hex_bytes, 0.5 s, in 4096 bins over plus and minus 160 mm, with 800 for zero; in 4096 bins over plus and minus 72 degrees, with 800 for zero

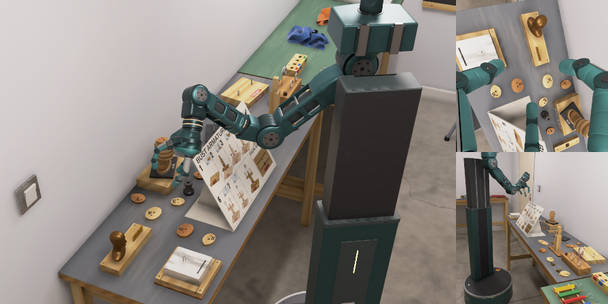R -169 1088 1405, -45 88 -12, -38 -7 92, 80, tips 0 -48 153, 42 24 152, -41 24 153. Base. Camera 1409, 0 58 81, 100 0 0

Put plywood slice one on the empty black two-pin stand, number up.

800800800800800800758800800800800800800800800800F037DB7BD
